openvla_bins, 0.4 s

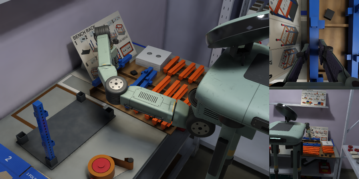R -120 -130 1636, 14 59 79, 83 36 -42, 24. Base. Camera 1043, 2 -78 -63

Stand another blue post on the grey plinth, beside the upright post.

116 131 111 122 125 134 30 128 128 128
